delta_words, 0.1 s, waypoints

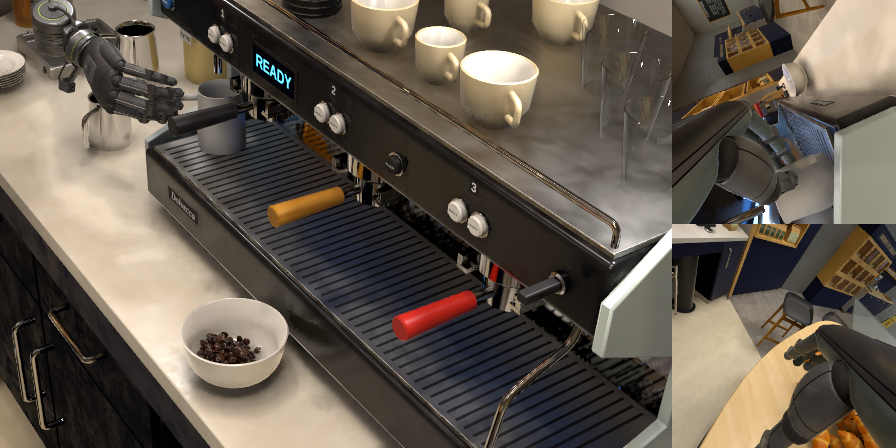R -1024 652 859, 0 100 0, 65 0 -76, 114, tips 18 -13 147, 25 124 148, 5 125 149, -15 125 145, -33 123 122. L -237 852 1629, 95 31 2, -1 -3 100, 6, tips 18 -43 148, 25 -67 149, 5 -65 149, -15 -61 145, -32 -63 130. Camera 1041, 2 55 84, 100 -4 0

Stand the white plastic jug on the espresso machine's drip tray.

R tipaway 0 L right 1 close 6t499500500i500501500m500500501r500499500l500500500
